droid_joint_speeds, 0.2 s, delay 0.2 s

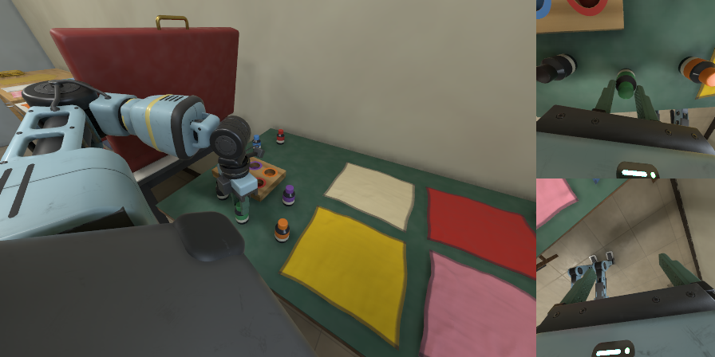R joints 125 87 -68 129 -74 109 -135, 348 -400 186, 1 0 -100, -1 -100 0, 110. L joints 28 99 0 137 94 -81 47, 338 381 65, -1 1 -100, 1 -100 -1, 34. Torso joints 338. Base. Head 52 40. Camera 189 67 448, 47 60 -64, 79 -62 0

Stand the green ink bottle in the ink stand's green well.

[0.00, 0.00, 0.00, 0.00, 0.00, 0.00, 0.00, 0.00, -0.01, 0.00, 0.01, 0.00, 0.00, 0.00, 0.00, 0.76, 0.000, 0.000, 0.000, 0.00, 0.00, 0.00]
